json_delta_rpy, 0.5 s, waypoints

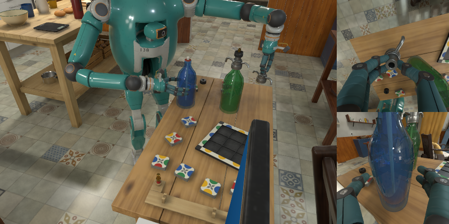R 410 64 114, 9 98 -18, 100 -9 0, 105, tips 0 -61 145, 12 61 147, -12 60 146. L 520 434 189, 1 0 -100, 58 -82 0, 14, tips 0 15 145, 12 -16 146, -12 -15 146. Base. Camera 1368 -351 708, -76 28 -59, 34 94 1

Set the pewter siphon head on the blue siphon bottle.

{"right": {"position": {"x": 1.4, "y": 22.0, "z": -4.3}, "rotation": {"roll": -0.1, "pitch": 0.0, "yaw": -0.1}, "grip": 0.73, "thumb": {"thumb_x": 0.0, "thumb_y": 4.2, "thumb_z": 0.1}, "index": {"index_x": 0.0, "index_y": -7.5, "index_z": -0.1}, "middle": {"middle_x": 0.0, "middle_y": -10.6, "middle_z": 0.0}}, "left": {"position": {"x": -76.4, "y": -54.8, "z": 100.8}, "rotation": {"roll": 0.2, "pitch": 0.7, "yaw": 36.4}, "grip": 0.00, "thumb": {"thumb_x": 0.0, "thumb_y": -23.8, "thumb_z": -12.8}, "index": {"index_x": 0.0, "index_y": 19.7, "index_z": -8.7}, "middle": {"middle_x": 0.0, "middle_y": 19.8, "middle_z": -8.8}}, "base": {"forward": 0.2, "left": -0.2, "turn_left": 0.0}}
